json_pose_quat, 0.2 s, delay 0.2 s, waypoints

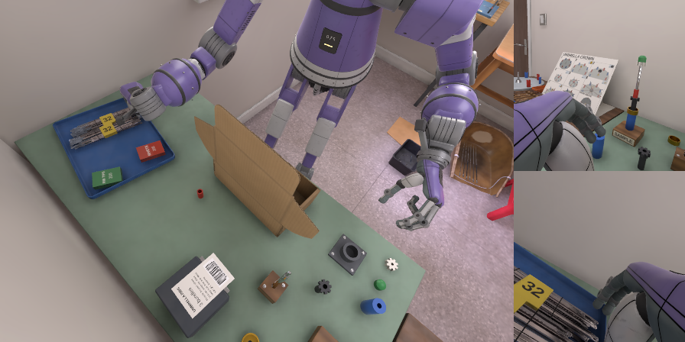R 354 -505 30, -16 -31 -94, -42 -84 34, 50, tips 14 14 124, 23 80 126, 6 80 126, -10 40 66. L 379 320 174, 58 -41 -71, -74 -63 -24, 54, tips 15 -12 124, 24 -81 125, 7 -81 126, -10 -40 66. Base. Camera 754 92 686, -51 -16 -85, -46 88 11
{"right": {"position": [0.354, -0.505, 0.030], "rotation": [0.170, 0.959, -0.225, -0.042], "gripper": 0.050, "thumb": [0.014, 0.014, 0.124], "index": [0.023, 0.080, 0.126], "middle": [0.006, 0.080, 0.126], "ring": [-0.010, 0.040, 0.066]}, "left": {"position": [0.379, 0.320, 0.174], "rotation": [0.051, 0.819, -0.426, 0.380], "gripper": 0.054, "thumb": [0.015, -0.012, 0.124], "index": [0.024, -0.081, 0.125], "middle": [0.007, -0.081, 0.126], "ring": [-0.010, -0.040, 0.066]}, "base": [0.000, 0.000, 0.000]}

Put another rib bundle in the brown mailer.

{"right": {"position": [0.346, -0.521, 0.030], "rotation": [0.167, 0.960, -0.221, -0.041], "gripper": 0.051, "thumb": [0.015, 0.013, 0.125], "index": [0.023, 0.079, 0.125], "middle": [0.006, 0.079, 0.125]}, "left": {"position": [0.379, 0.320, 0.173], "rotation": [0.053, 0.818, -0.429, 0.380], "gripper": 0.055, "middle": [0.007, -0.082, 0.126], "ring": [-0.010, -0.040, 0.065]}}
